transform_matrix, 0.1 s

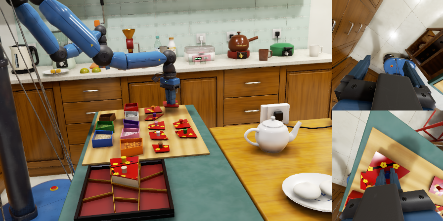R 606 -360 59, 1 0 -100, 17 -98 0, 16. L 555 299 167, 0 0 -100, 0 -100 0, 94. Base. Camera -324 -1689 531, 53 79 -31, 82 -57 -5
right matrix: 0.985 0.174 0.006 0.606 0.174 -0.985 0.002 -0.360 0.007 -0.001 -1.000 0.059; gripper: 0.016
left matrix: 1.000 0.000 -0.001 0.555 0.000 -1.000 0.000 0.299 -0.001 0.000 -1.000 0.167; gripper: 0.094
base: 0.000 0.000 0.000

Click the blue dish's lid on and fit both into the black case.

right matrix: 0.994 -0.113 -0.002 0.558 -0.113 -0.994 -0.003 -0.375 -0.001 0.003 -1.000 0.071; gripper: 0.000
left matrix: 1.000 0.000 0.000 0.555 0.000 -1.000 0.000 0.298 0.000 0.000 -1.000 0.167
